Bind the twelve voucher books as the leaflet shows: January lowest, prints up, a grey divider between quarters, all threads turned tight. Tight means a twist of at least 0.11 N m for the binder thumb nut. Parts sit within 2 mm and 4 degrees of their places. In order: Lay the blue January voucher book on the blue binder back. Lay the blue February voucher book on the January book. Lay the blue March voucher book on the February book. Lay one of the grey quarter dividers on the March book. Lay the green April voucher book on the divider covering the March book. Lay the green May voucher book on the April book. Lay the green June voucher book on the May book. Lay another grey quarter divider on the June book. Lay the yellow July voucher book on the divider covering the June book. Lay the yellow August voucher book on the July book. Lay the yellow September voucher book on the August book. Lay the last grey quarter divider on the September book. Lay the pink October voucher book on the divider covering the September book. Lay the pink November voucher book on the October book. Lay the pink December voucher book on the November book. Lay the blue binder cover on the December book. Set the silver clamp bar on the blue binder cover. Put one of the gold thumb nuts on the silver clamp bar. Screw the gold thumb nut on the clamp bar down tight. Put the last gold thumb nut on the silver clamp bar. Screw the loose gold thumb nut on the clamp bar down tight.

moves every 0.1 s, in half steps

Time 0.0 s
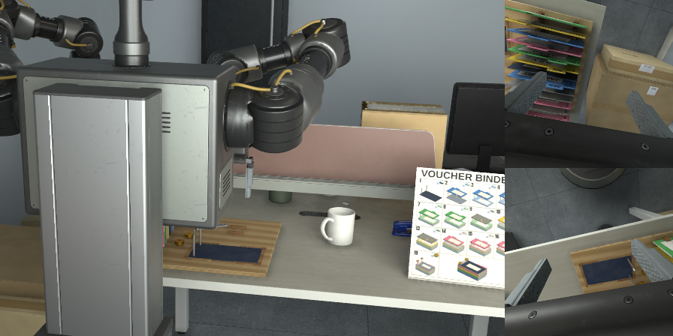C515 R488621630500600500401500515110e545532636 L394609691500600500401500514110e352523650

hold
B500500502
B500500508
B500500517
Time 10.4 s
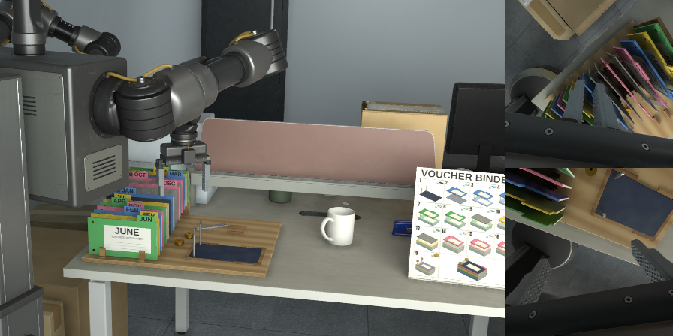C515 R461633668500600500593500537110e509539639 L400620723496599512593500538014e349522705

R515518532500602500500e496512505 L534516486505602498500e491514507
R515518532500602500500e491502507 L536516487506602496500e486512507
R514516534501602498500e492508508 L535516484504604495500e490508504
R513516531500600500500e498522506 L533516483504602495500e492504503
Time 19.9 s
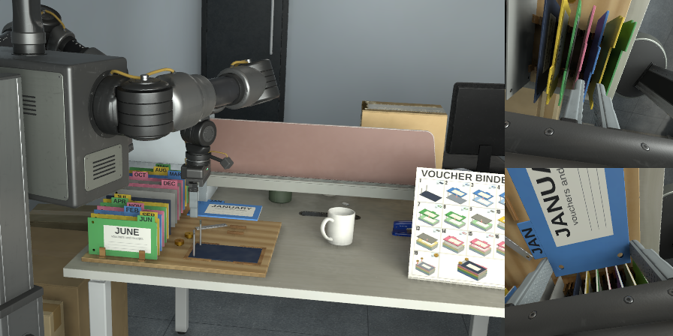C515 R469652687500600501487501401104e505556643 L417636685509600496488497401014e361533706

R505558498 L481564483512508507500
R503550499498502499500 L493550495
R500528500 L498530499
R498510499 L498510499
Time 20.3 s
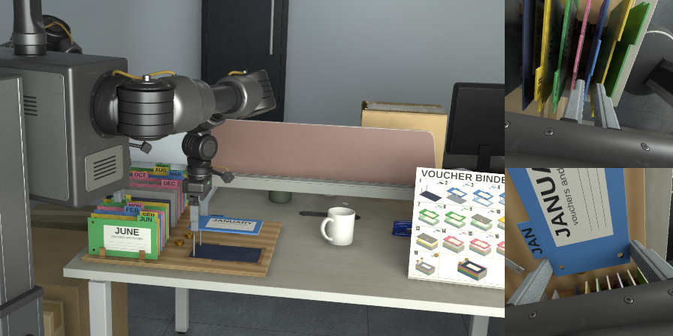C515 R470660687500600500486500401104e503563645 L416645684507600499486500401014e366540706

hold
hold
hold
hold
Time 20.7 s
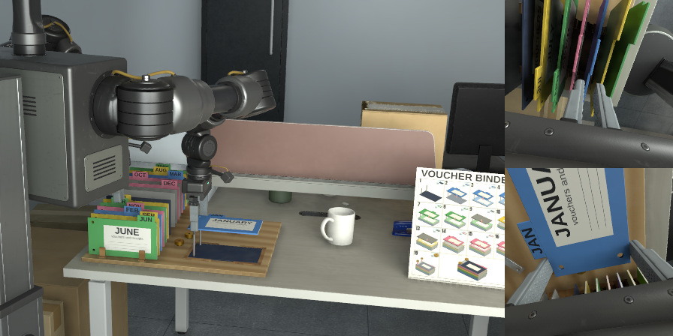C515 R470660686500600500486500401104e503563645 L416645683507600499486500401014e366540706

R502504501 L500514500
R502508501500498500500 L500530500
R502514501 L500542500
R502514501 L500544500
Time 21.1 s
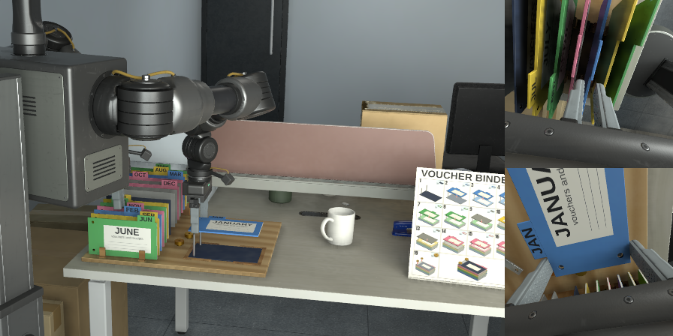C515 R470662687500600500487500401104e503564645 L416651684507600499486500401014e367544707

R502516501 L500540500
R500514500 L500532500500500500486
R498512499 L500518500
R500510500
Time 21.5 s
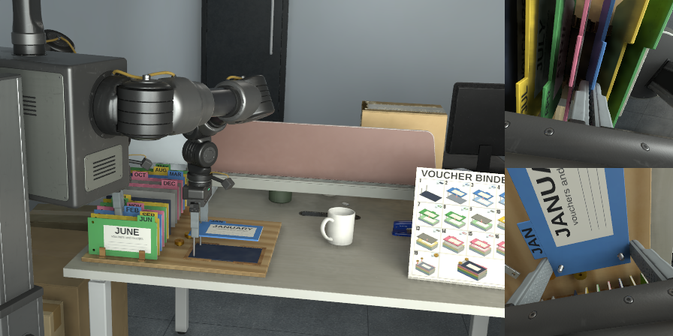C515 R470665687500600500487500401104e502566645 L416656684507600499486500401003e368549707

hold
hold
R500500500
hold
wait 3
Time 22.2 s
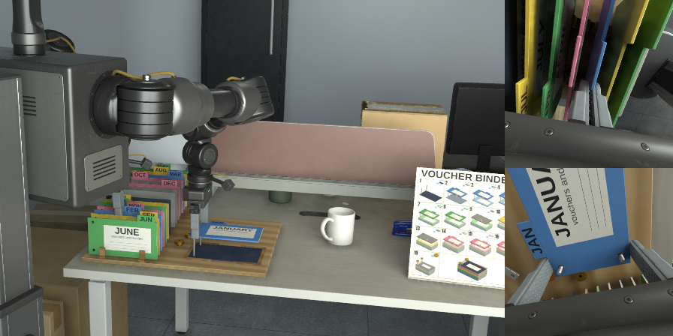C515 R470666687500600500487500401104e502567645 L416656684507600499486500401003e368549707

R500516500 L500484500
R500534500 L500464500e497466497
R500554500 L500446500e493450495
R500562500 L498440499
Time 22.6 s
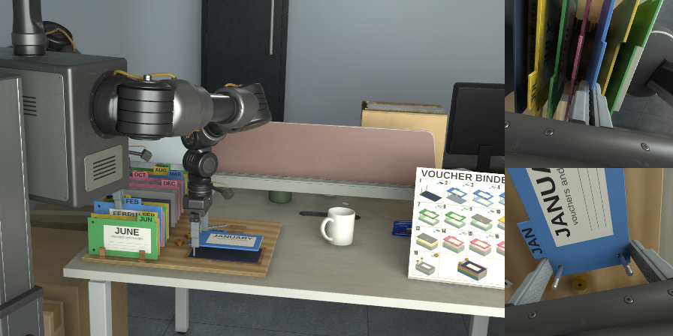C515 R470672687500600500486500401104e501571645 L416650684507600499486500401003e367544707

R499552497 L496438498
R499534497500500500510 L496438500
R500514500 L496438500
R500502500 L494440500
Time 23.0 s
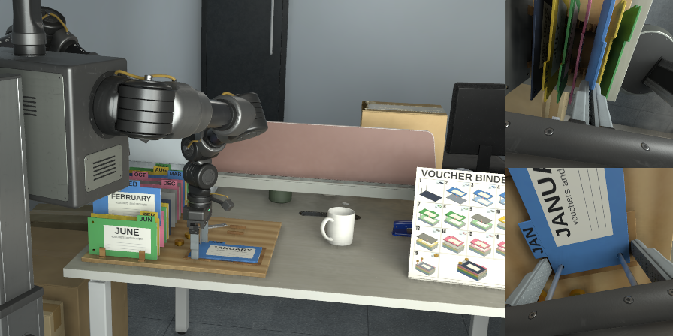C515 R470680687500600499487499401110e499577645 L415636684507600499486500401003e364534706

R500480500 L494440500
R500456500 L494440500
R500424500e517442501 L493438501
R500400500 L493438501
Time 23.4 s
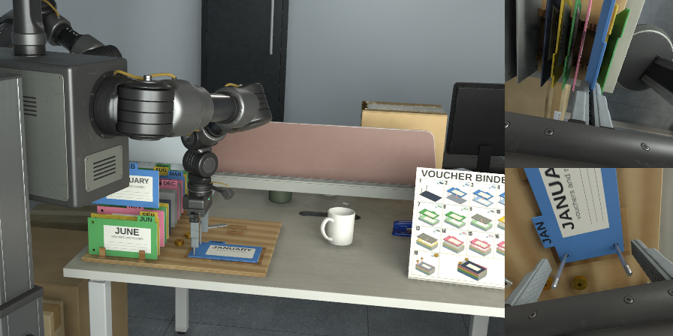C515 R470669687500600500487500401110e501571645 L414624684507600499486500401003e359525704

R499394497504498500500 L492436503497498501500e476452486
R498400495512492498500 L494438508492496499500e465458490
R498422490520486498500 L500460522483490495500
R496442490528482496500 L505486535473486491500
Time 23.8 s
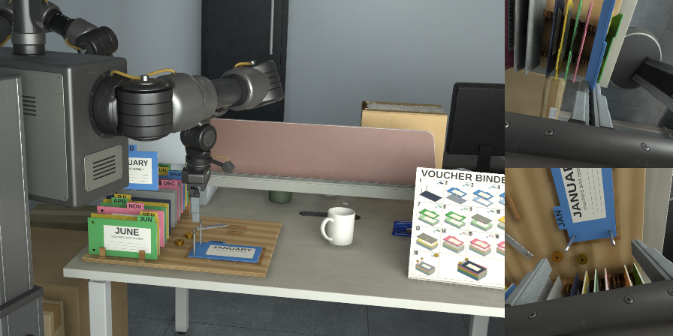C515 R470651685501599511493511401110e508557642 L413614687509599491491492401003e352518702

R494454489531478498500 L508508544468484489500
R493454491534478497500 L509518547466482488500
R493454491534478497500 L509522545466482488500
R489454489534478497500 L513520542466482488500
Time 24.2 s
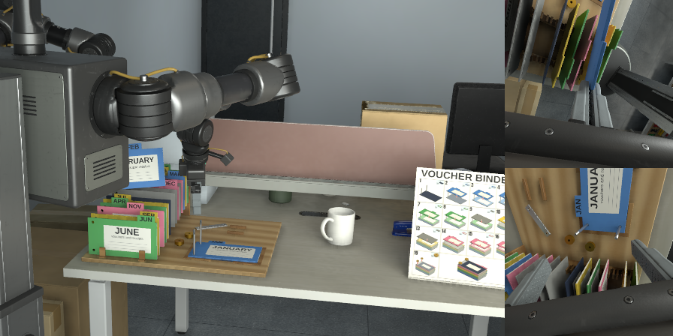C515 R468641684500594534509534406110e517552635 L415617696519593469501469405003e343528708

R481458494531478498500 L517520542466482488500
R472460504531478498500 L526520541466482488500
R459464515532478496500 L552518537468482489500
R448468522534478497500e492502508 L580516527470484490500
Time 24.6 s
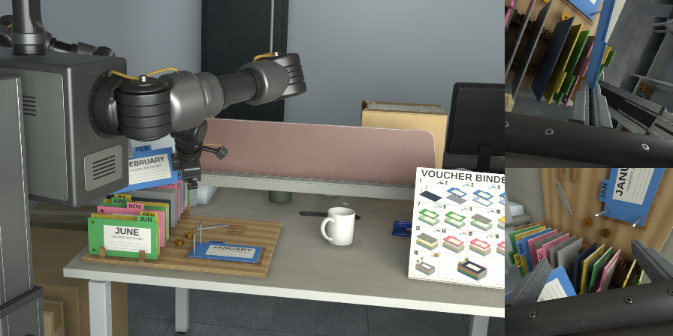C515 R462633685495584554524553419110e520551631 L423621704531582452509447416003e343540711

R439472527534478497500e485512515 L604512515475486492500
R439472527531480498500 L615508505480488492500
R450478522525484497500 L620504498483490493500
R461484516518488499500 L614506496485492494500
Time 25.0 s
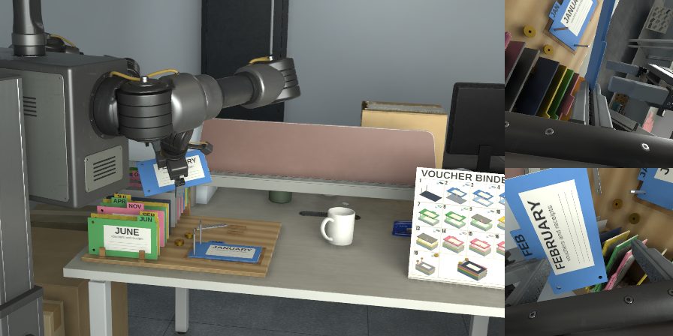C515 R451628690489572569535567435110e517553634 L446622705539572443512434426003e361550709

R479492509511494500500 L593504495489494495500
L566502497493494497500
L537500500
hold
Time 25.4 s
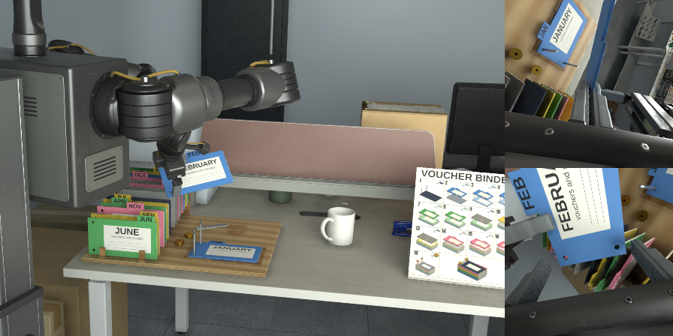C515 R449628691488570571535570438110e517555635 L458623705542569441513431429003e376555704

hold
hold
hold
R500512511500498500500
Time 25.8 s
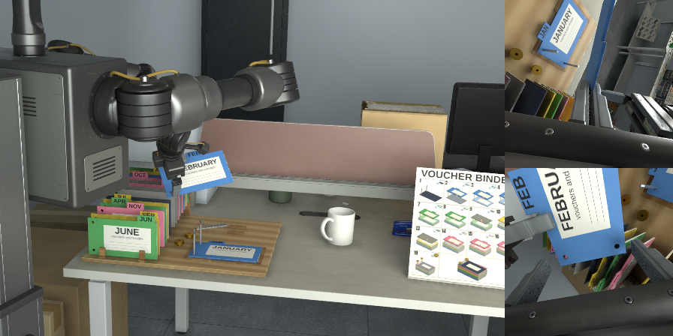C515 R449628691488570571535570438110e517555635 L457623705542569441513431429003e376555704

R497524518
R496524520
R496516516 L500500500498500499500
R498508510
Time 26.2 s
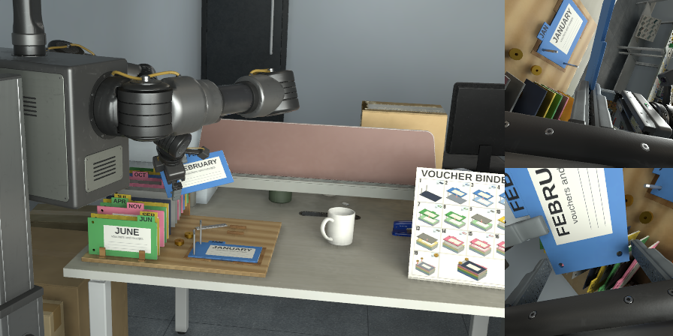C515 R448632695487570570536570438110e517560635 L457623705542568440513430429003e376555704

R498504504
hold
hold
hold
R500500500500500500485
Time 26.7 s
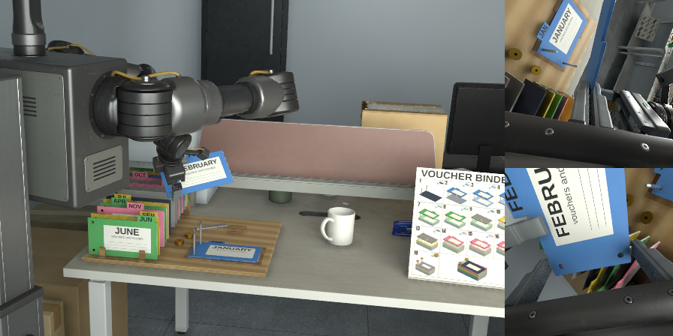C515 R448633695487570571536570438110e517561635 L457623705542568440513430430003e376556704

hold
hold
hold
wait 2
L500498500500500500511
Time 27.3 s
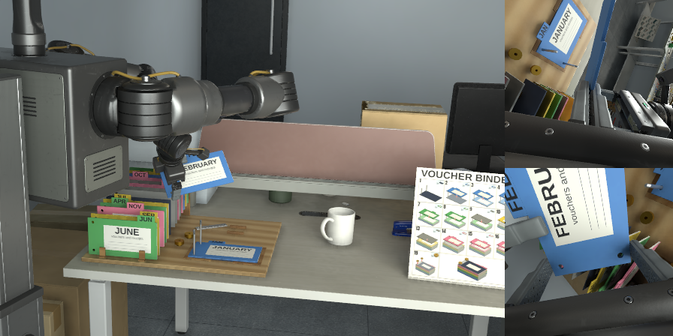C515 R448633695487570571536570438104e517561634 L457623705542568440513430430003e376556704

hold
hold
hold
L494494504
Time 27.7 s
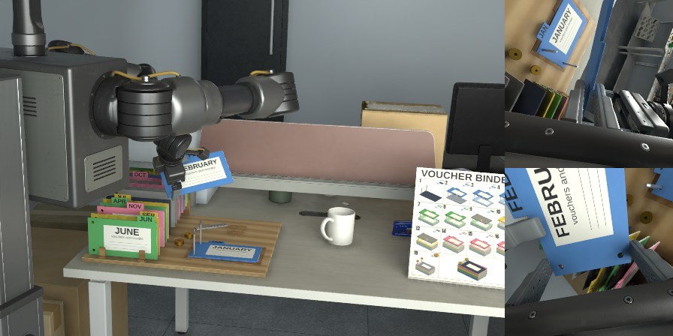C515 R448633695487570570536570438104e517561634 L458623705542568440513430429014e376555704

L487482516
R503502499497502501500 L477468534504502500500
R508506497491506501500 L470458552510504498500
R518512494482512501500 L472468562519506497500
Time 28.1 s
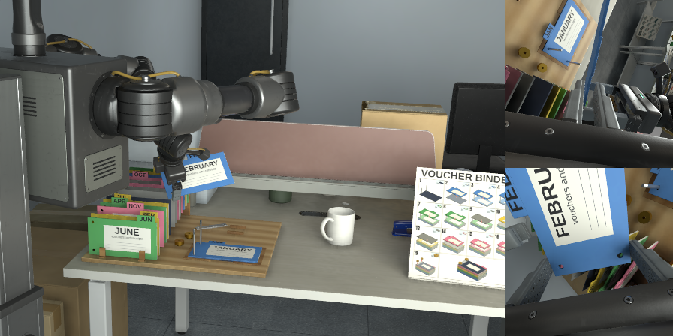C515 R449633695488571569534568435104e517561635 L453618711542570442512432427014e374551705

R525518491473518502500 L482492558528508494500
R530522491469520502500 L491512553533510494500
R532522490466522503500e480470516 L493518549535510493500
R533524488466522503500 L494518550535510493500
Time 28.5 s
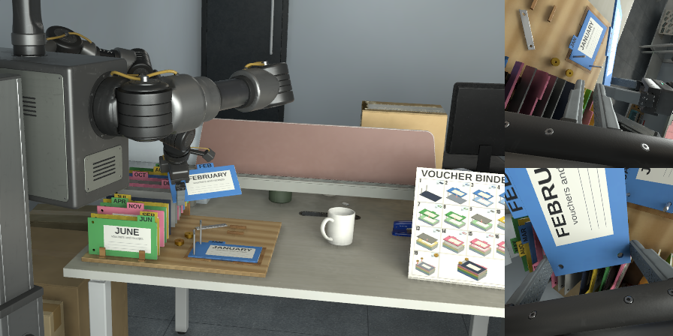C515 R455638693494584554523554419104e513556637 L451618722542579455504449414014e374546704

R533522488465522501500 L494518550535510493500
R531524487465522501500 L494518550535510493500
R531522487466522503500 L494516550535510493500
R531522487466522503500 L494516552537510494500
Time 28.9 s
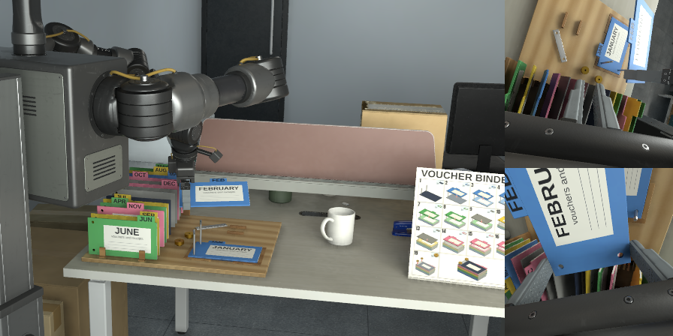C515 R461642690499595532508532406104e510554640 L449622733543586473495472404014e372544705

R531520487466522503500 L494516550537510494500
R530520486466522503500 L495528548534510492500
R527522487467522501500 L496550542528510494500
R524534490471518501500 L497562529521506496500e498544506
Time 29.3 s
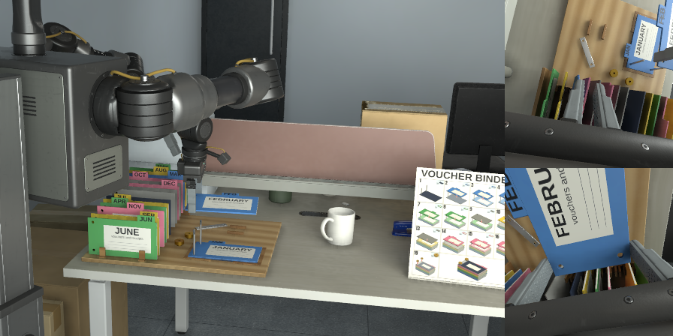C515 R467647688500600509492509401104e507556642 L449628742546588490487495401014e370546706

R518552494480512500500 L498560514
R510562496491506501500 L500540504
R503556497 L501518498
R501538498
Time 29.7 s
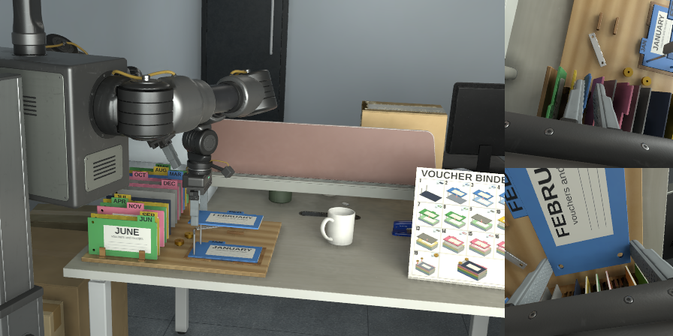C515 R470658687500600499486499401104e504563644 L448637744546588494487500401014e370552706

hold
hold
hold
hold
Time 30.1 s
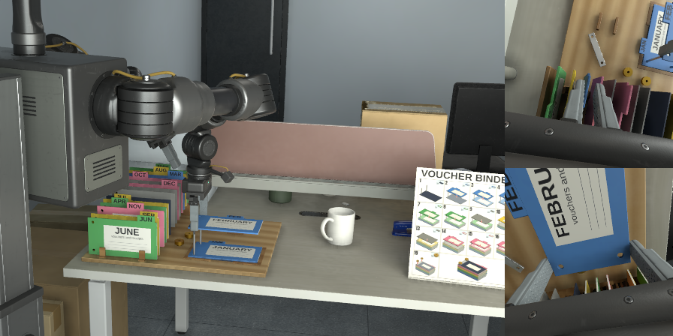C515 R470660687500600500487500401104e504565644 L448637744546588494487500401014e370552707

R502504501 L499512502
R502510501 L497528501
R500516500 L497542501500502500500
R500516500 L500544500
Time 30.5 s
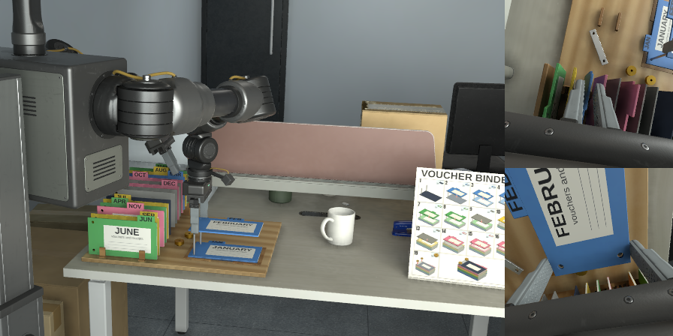C515 R470662687500600500486500401104e504566644 L448641744546588493486500401014e371556706

R500516500 L500540500
R501514498 L498530499500500500486
R499512497 L498516499
R499510497
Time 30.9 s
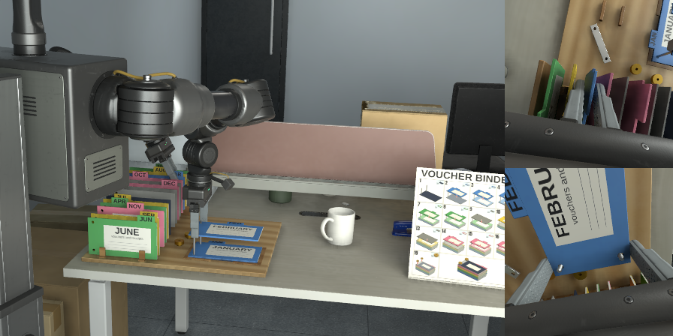C515 R470665687500600500487500401104e503568644 L448648744546588493486500401007e372561706

R500506500
hold
hold
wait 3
R500514500 L500484500
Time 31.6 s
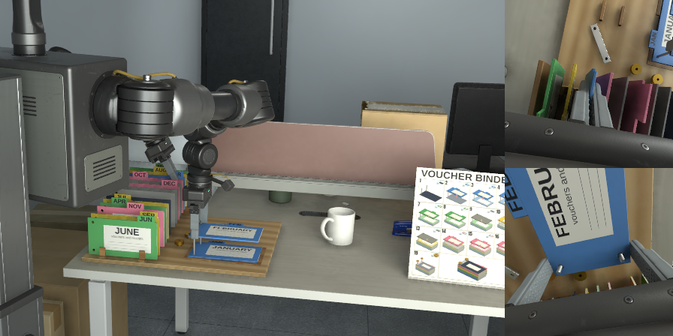C515 R470666687500600500487500401104e503569644 L448648744546588493486500401003e372561706

R500532500 L500468500
R499550497e484528506 L502454501
R501556498499500497500 L503450499
R500548500 L505446498
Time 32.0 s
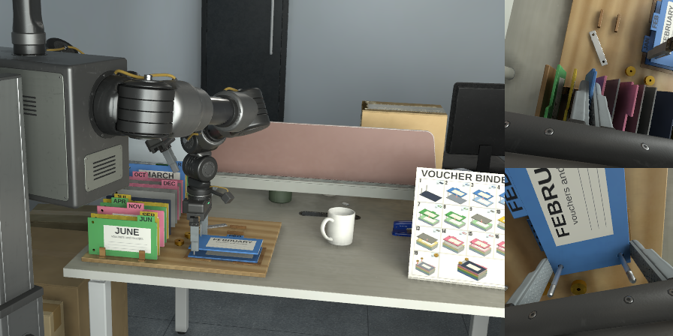C515 R470676687500600499487499401104e500574645 L448639745546588493486500401003e371555706

R500532500500500500510 L510448498
R500514500 L515450495
R501500498 L519452497
R500480500 L519452497
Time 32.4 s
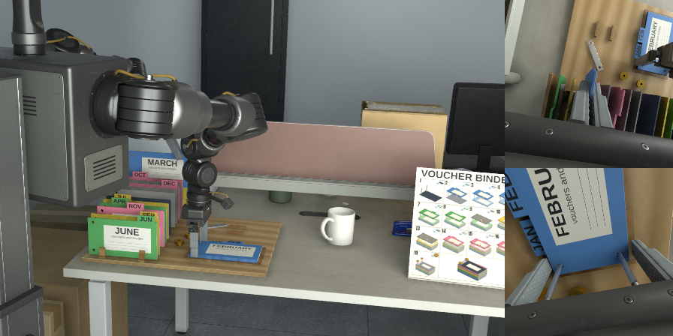C515 R470679687500600499487499401110e499577645 L451629744546588493486500401003e372549705

R502456501 L520452498
R500426500 L519452497
R498402499 L521452496
R493398501507496499500 L523448492500498500500
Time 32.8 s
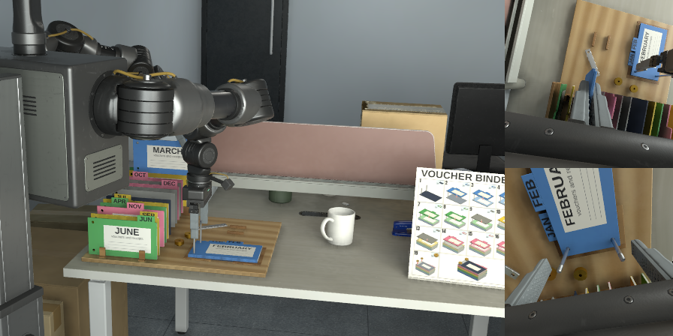C515 R470663687500600500487500401110e502568644 L456619743546588493486500401003e375543703

R488408502513490499500e525436491 L527448487496496498500
R481430503522484498500e525448487 L531460478487492495500e510484491
R476450505528482496500 L534478464475488492500e510510498
R471464507532480496500 L533496457470486490500
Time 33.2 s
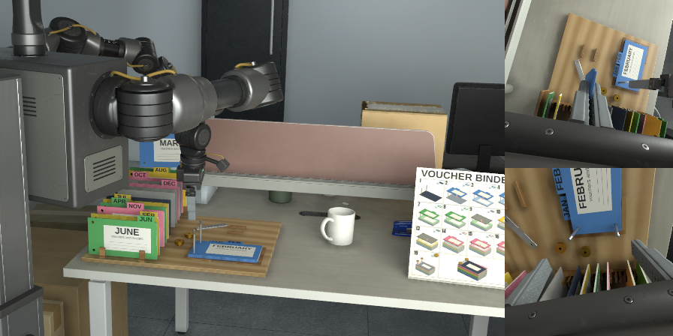C515 R466649688502599517498517401110e507558642 L462612738551585486492489401003e378541701

R468464508533478499500 L532508455468484489500
R469464507533478499500 L530516454465484490500
R470460505532478496500 L531514452465482490500
R470460505532478496500 L530512454466482488500
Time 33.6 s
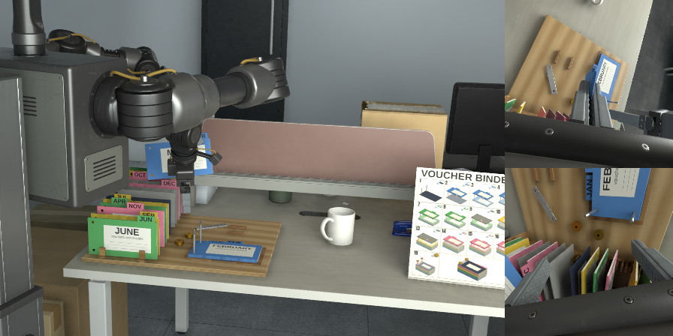C515 R460642689499592539514539409110e511554639 L469615729559576474502466406003e377548703

R470460505534478497500 L530512454468482489500
R470462505533480499500 L527512455466484488500
R470462505531480498500 L529512456466484488500
R468462504531478498500 L529512456466482488500
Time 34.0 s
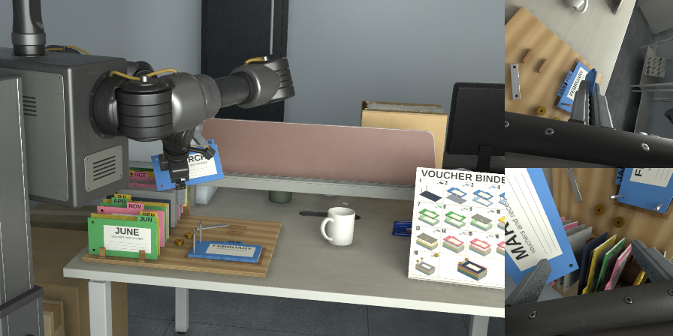C515 R453634690494581559527558423110e514554637 L475617719568564465509444417003e374558705

R470462505532478496500 L528512458468484489500
R475468503527484498500 L523510466473486491500
R482476501518488499500 L516506476483490495500
R491488501509494499500 L508502486490496498500
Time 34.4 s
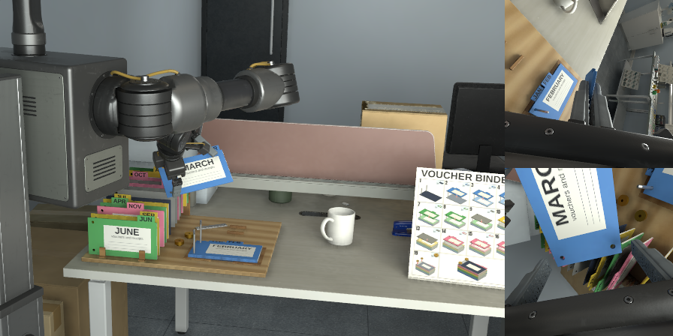C515 R449628691488571570535569436110e517556635 L479619714575554462513432428003e372567706

hold
hold
hold
R498512510e498508504
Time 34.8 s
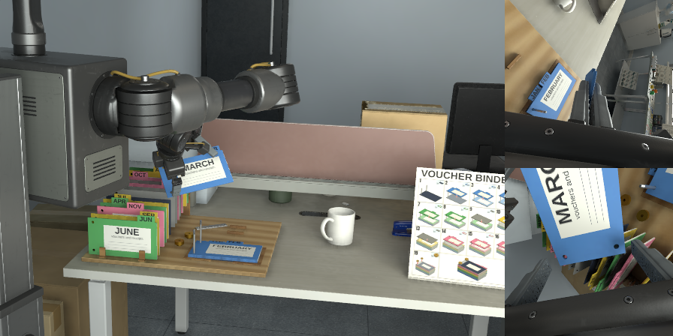C515 R449628691487570570536569438110e517557634 L479619713575554461513430429003e372568706

R497522518e498522504
R496524520e498526504
R498516516e499518502
R498508510e497508501
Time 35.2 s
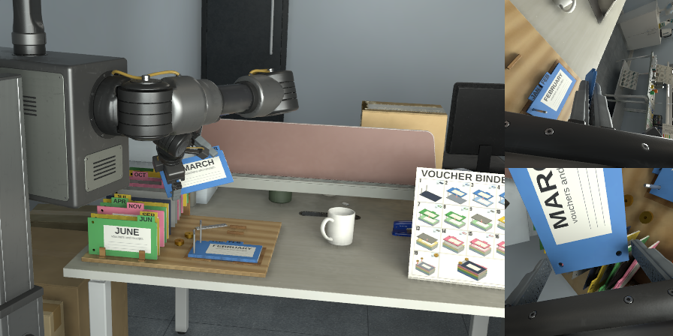C515 R448632695488570570536569437110e517561635 L479619713575554461513430429003e372568706

R498504504e500506500
Re500502500
hold
hold
R500500500500500500485
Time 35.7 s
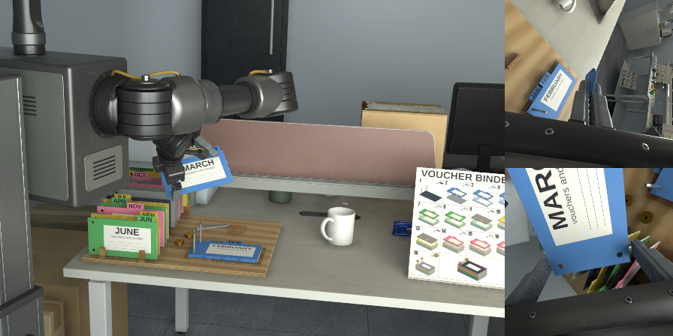C515 R448633695487570570536569437110e516561635 L479619713575554461513430429003e372568706

hold
hold
hold
L500498500500500500511
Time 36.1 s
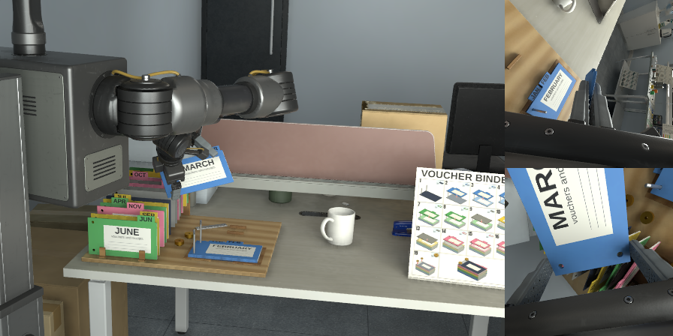C515 R448633695488570570536569437104e517561635 L479619713575554461513430429003e372568706

hold
hold
hold
L497498501
L484490506
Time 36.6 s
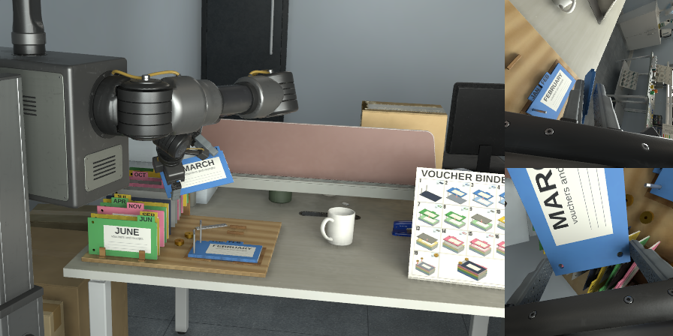C515 R448633695487570570535569437104e517561635 L479619713575554461513430429014e372568706

L468480515
R505504498496504500500 L441472523506502502500
R510508496487508501500 L422474526512508507500
R520514493477514503500 L419490518521512513500
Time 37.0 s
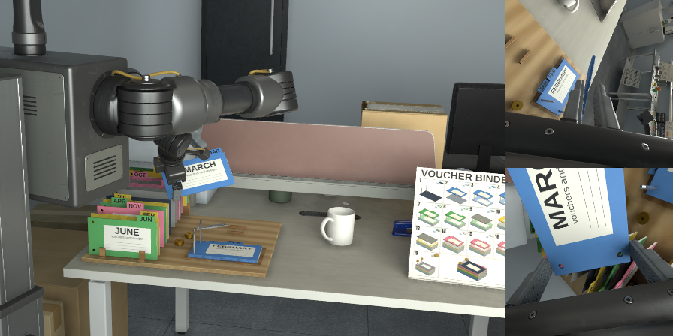C515 R449634695489573568533567434104e516560635 L469614717573557462513434426014e362563709

R528520490471520503500 L427510504526516515500
R533524488467522501500 L434524496527518518500
R535524489464522502500 L435526499529520519500
R533524488464522502500 L433524500529520519500
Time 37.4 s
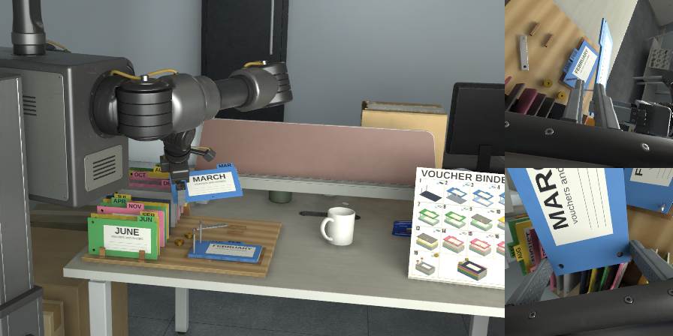C515 R455638693495586551521551417104e513556638 L454618718561571466510450414014e355554711

R533522488466524503500 L433522500529520519500
R531522487467522501500 L433522500529518519500
R531522487467522501500e481494514 L433522500531518519500
R531522487466522503500e479494515 L433522500531520519500
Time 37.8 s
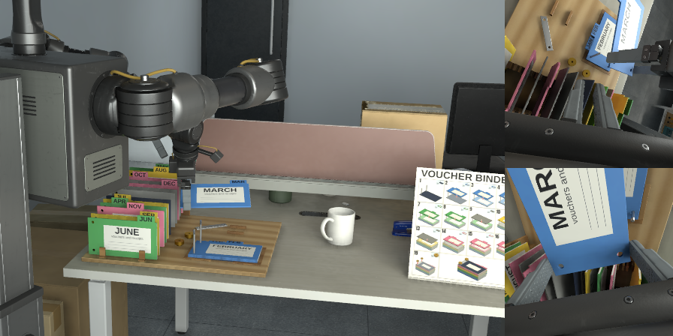C515 R462643690500596529506529405104e510555640 L441623718547585475503471404014e350546711

R531520487466522503500e485500511 L435522501529520519500
R531522487466522503500e484508513 L432522502529518519500
R527528487469520502500e473504517 L435524501527518518500
R519542491478514502500e476508516 L444540500526516515500
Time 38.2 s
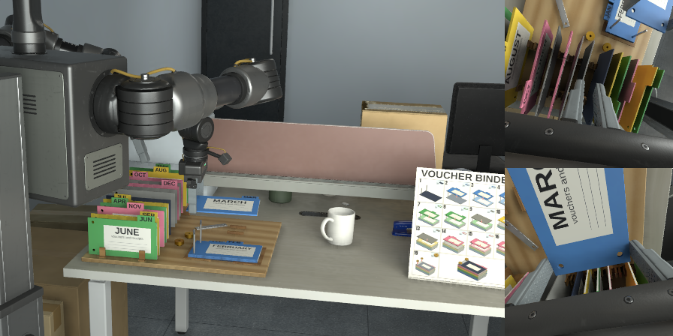C515 R468648688500600506490506401104e506555643 L427627718534593488493490401014e347539711

R513558495487508501500e479524513 L452562502521514513500
R507558499494504500500 L470564500513508510500
R502546501 L488552502
R501530498 L499534497
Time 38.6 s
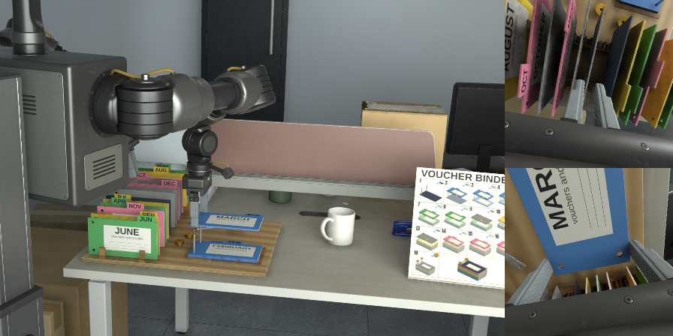C515 R470659687500600499486499401104e503561645 L420639719527596496486500401014e347543711

R501510498 L500510500
hold
hold
hold
